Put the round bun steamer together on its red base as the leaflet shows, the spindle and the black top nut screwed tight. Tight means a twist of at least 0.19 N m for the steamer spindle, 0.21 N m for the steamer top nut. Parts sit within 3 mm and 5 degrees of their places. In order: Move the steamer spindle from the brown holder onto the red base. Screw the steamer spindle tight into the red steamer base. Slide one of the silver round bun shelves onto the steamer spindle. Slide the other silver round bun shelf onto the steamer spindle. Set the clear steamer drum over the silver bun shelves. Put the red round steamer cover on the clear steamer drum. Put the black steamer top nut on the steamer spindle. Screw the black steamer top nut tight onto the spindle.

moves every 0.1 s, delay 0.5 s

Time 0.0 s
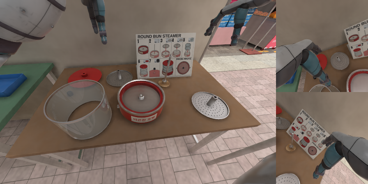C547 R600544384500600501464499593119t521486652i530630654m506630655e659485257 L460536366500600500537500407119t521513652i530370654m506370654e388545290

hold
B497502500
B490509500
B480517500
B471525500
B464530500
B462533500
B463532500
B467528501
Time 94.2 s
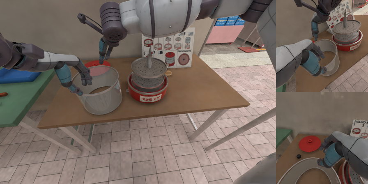C547 R450571379454589503509501600037t521529654i533587654m509586654e587504341 L443571323517599498491500400036t521471653i534414654m509414655e350572236

R496510498t500505500i500496500m500495500 L497510496t500494500i500504500m500505500
R496518498m500495500 L496517496t500495500i500504500m500505500
R496522499501500500500t500503500i500496500m500497500 L497521498i500504500m500503500
R499523500i500496500 L498523499t500495499i499502500m500503499
R500521500t500502499i501500500 L500520500t500499500m500501500
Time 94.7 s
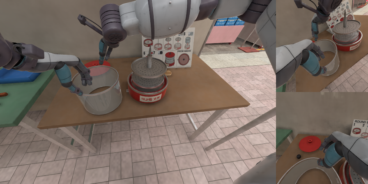C547 R449571379453588504509501600036t521530653i533587654m509586654e587504342 L443571323517599498491500400035t521470654i534414654m509414655e350572236

R500516501t501509498i500497499m499495498 L501517500i500501500
R500512500t500500501i500499500m500499500 L501512500
R500507500t500503500i499498500m500498500 L500507500t500501500
Rt499496501i500502501m500502501
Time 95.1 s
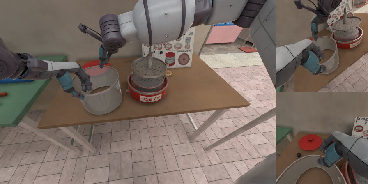C547 R448578378454588504509500600026t521535653i533582654m509580654e585507343 L442577322517599498491500400024t522464654i534419654m509419655e349574232

Ri500500501
hold
hold
Rt500503500i500497499m500497500 Lt500496500i500503500m500504500
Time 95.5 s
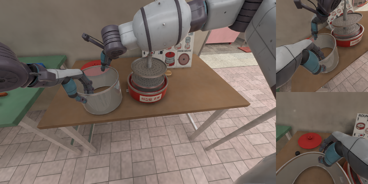C547 R448584378453588504509500600019t522539653i533580654m509578654e584510344 L442584322517599498491500400022t521463653i534420654m509420655e349578229

Rt500504500i500494499m500495500 Lt500495500i500504500m500505500
Rt500504500i500494500 Lt500495500i500504500m500505500
Rt500504500m500495500 Lt500495500i500505500m500505500
Rt500504500i500496500m500495500 L500501500t500495500i500505500m500505500
Ri500494500m500495500 Lt500495500i500505500m500505500
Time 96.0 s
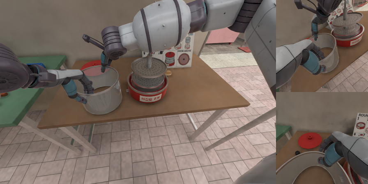C547 R448585378453588504509500600023t521537653i533580655m509579654e584511344 L442584322517599498491500400023t521464653i534420654m509420655e349578228

Rt500504500m500495500 Lt500495500i500505500m500505500
Rt500504500i500495500m500495500 Lt500495500i500505500m500501500
Rt500504500i500495500m500495500 Lt500495500i500505500
Rt500504500 L500500499t500494498i499503499m500505498
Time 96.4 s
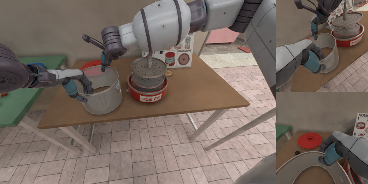C547 R448585378453588504509500600013t522541653i533574655m509574654e584511344 L442584322517599498491500400012t522458653i534425655m509426655e349578228

Rt500505498i499497498m500497498 Lt502481492i498509496m499512495
Rt502519493i498491496m499491495 Lt504469485i496516493m498517491
R500501500t504531486i497485493m498486492 Lt504465483i496517492m498518490
Rt504534484i496484493m498485491 Li496517492
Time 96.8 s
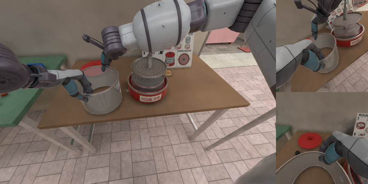C547 R448585378453588504509500600002t522545653i533568655m509568655e584511344 L442584322517599498491500400002t522453654i534430655m509430655e349578228

Rt504534484i496484493m499484491 Lm499518491
hold
Ri497483492
hold
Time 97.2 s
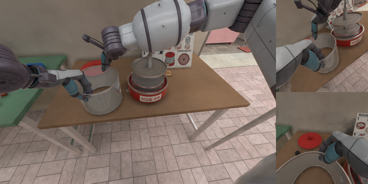C547 R448585378453588504509500600000t522548653i533565654m509565654e584511344 L442584322517599498491500400000t522451653i534432654m509431655e349578228

hold
hold
hold
hold
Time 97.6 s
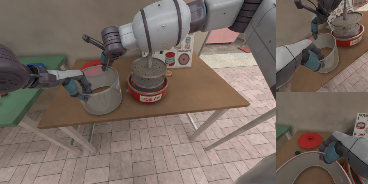C547 R448585378453588504509500600000t521549652i533565654m503563653e584511344 L442584322517599498491500400000t520450653i532432654m505431654e349578228

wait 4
R500494500 L500494500
R501487500t503534484i495483492m504485491 L500487500
R501478499e505493497 L501478499e499487509
R502471498 L502471498e499484512
R504463498m500487493 L504464498e500482517
R507457497500501500500 L504459498e500480519
R510453496500502500500 L505453497500502500500
R512450494500503501500 L506450496500503500500
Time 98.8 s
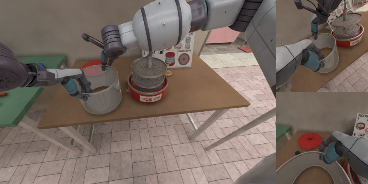C547 R448584378454588504509500600000t521548653i534564654m503563653e584510344 L442583321517598498490500400000t520451653i532432654m505431654e349577229

R515449493499504500500 L508450494499503500500
R517450492499504500500e514479487 L509450494499503500500
R518450492500504500500e515482487 L511451494499504500500t505466484m503519490
R520452493500504500500e515482486 L512451495500504500500
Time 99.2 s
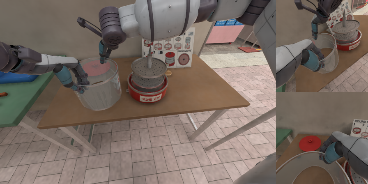C547 R450570378454588505509500600000t521548653i531565654m509564653e587505341 L443569321517598499490500400000t520451653i532432654m505431654e349571235

R522452494500504500500e517482485 L515452496500504500500
R525452495500504500500e519484484 L517453497500503500500
R529455498499504500500e521488484 L521455500499503500500e514465527
R532457502499503500500e523491484 L524457504499504500500e511454520
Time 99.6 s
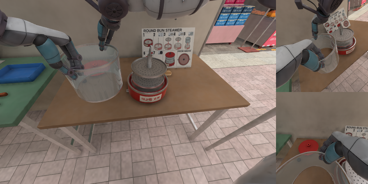C547 R454553376453588506514500599000t521548653i531565654m509564653e592495336 L445552319517598498486500401000t520451653i532432654m505431654e351560244

R536460507500503499500e524494484 L528460509500504500500e514454521
R539464510500504499500 L530464512500503500500m505520489e520463526
R541469513500504500500 L533470516500503500500e528473533
R542473517500504500500 L535473520500503500500e530477533
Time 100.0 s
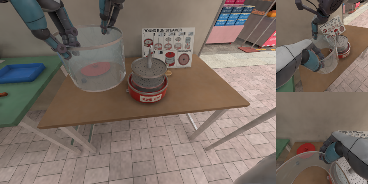C547 R464531373454588510520499598000t521548652i531565654m509564653e599488331 L452530317517598497480500402000t518451653i532433654m502432654e355548255

R544479520500504500500 L537479523500503500500i498517493m502518490e530481531
R545481522500504500500 L538481525500504500500e532482530
R545485523500504500500 L538485527501504500500e531485527
R545487524500504500500 L539488528501504500500m496514493e534486527
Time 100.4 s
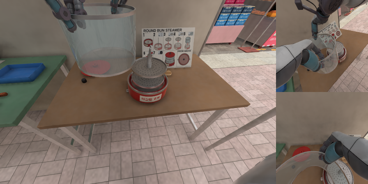C547 R478515375455588512525500597000t521548653i531565654m509564653e609486324 L462514320517598495474500403000t518451653i532433654m503432654e361532265

R545490525500504500500 L539491527501503500500e534488525
R545495524500503500500 L539496527500503500500e533491523
R542504523i498484492 L539504525e528496519
R536517520500501500500 L535517521
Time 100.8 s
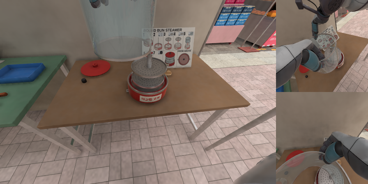C547 R495505383455588514530500595000t521548652i531565654m509564653e620488318 L477505329516598494469499405000t521451653i534432654m512433654e374523278

R522532512 L523532513
R509542505 L509543505t505465483m496515492
R499546500 L500547500
R497543498 L497544499
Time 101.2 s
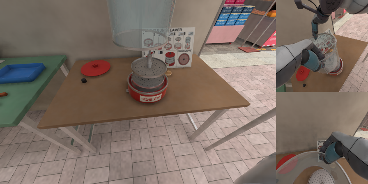C547 R514502393456588516535500594000t521548652i531565654m509564653e629493314 L492501340516599493465499406000t520451653i534433654m511432654e388517288

R499537498 L499536499m499517491
R501531498 L501530499
R501522499e504511501 L502522499e494515497
R500516499 L500516499e494509496
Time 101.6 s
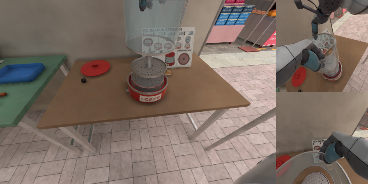C547 R524513399456588517536500593000t521549652i531565654m509564653e635501311 L503512346515599493464499407000t520451653i534433654m510432654e393522293

R500508499 L499508500
hold
hold
hold
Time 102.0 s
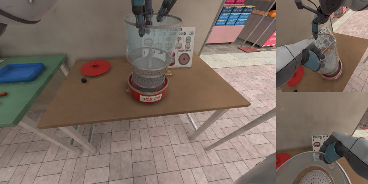C547 R524529399456588517536500593000t521549652i531565654m509564654e639506310 L503528346516598494464500407000t520451653i534433654m509432654e391533292

R500502499t502534484i499484493 L500503499500501499500t507465483i496517492m498516492
R500507499500500499500 L500508499
R500514499 L500515499500500498500
R500519499500500499500 L500519499
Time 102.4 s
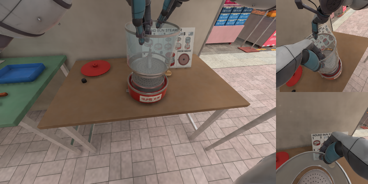C547 R524534399456588517536500593000t521549652i531565654m509564654e640510311 L503533346516598493464500407000t520451653i534433654m509432654e389537291

R500525499 L500526500
R500528500 L500529500
R500530499 L500531500
R500530499e502513501 L499530500500501500500
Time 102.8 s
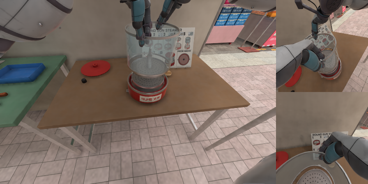C547 R524536399457589517536499593000t521549652i533565654m509564654e640510311 L503536346517598494464500407000t520451653i533433654m510432654e389538291

R500527499 L500527499
R500522499 L500522499e495513495
R500516499500500500500 L500517499e497508496
R500511499 L500511499e497506497
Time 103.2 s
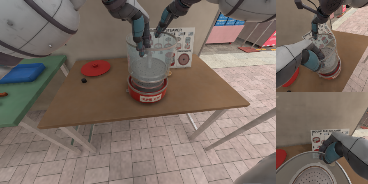C547 R524545399458589517536499593000t521549652i533565654m509564654e640512311 L503545346518598494464500407000t520451653i533433654m510432654e387546289

R500506499 L500505499
L500502500
hold
Lt508465483
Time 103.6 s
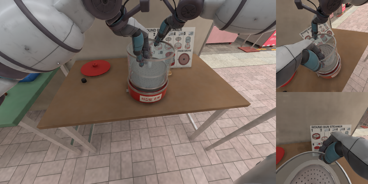C547 R524557399458589517536499593000t521549652i533565654m509565654e641516311 L503557346518598493464500407000t520451653i533433654m510432654e386553287

hold
R500500500
R500501500 L500501500499500499500
R500504500499500500500 L500503500
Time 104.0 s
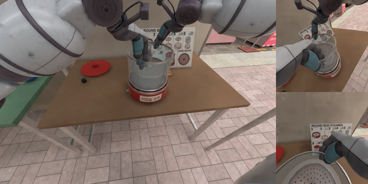C547 R524560399458589517536499593000t521549652i534565654m509565654e641517311 L503559346518598494464501407000t520451653i533433654m510432654e385554286

R500506499 L500506499
R500507499 L500507499
R501506499 L500508499
R501505500 L500506500
R500505500 L500505500
R500503500
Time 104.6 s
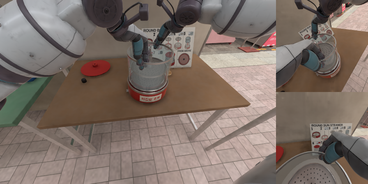C547 R524561399458589517536500593000t521549652i533565654m509565654e641517311 L503560346519598493464500407000t521451653i533433654m510432654e385555286

hold
hold
R500501500t501526489i497489496m498489495 L500501500500500500500t506473489i497513495m498512494
R500501500500499500500t500509497i499496499m499496499 Lt502490497i499505498m499504498
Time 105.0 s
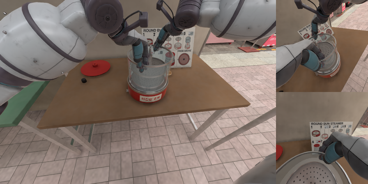C547 R525564399458589516536500593000t521549652i533565654m509565654e641518311 L503563346519598493464500407000t521451653i533433654m510432654e385557286

Rt500499500i500501500m501500500 L500500500t500501500i500499500m501500500
R500501500500500500500m501501500 Lm501500500
Ri500501499 L500500500i500499500m500499500
R499500500t500500499m500501500 Lt500500499
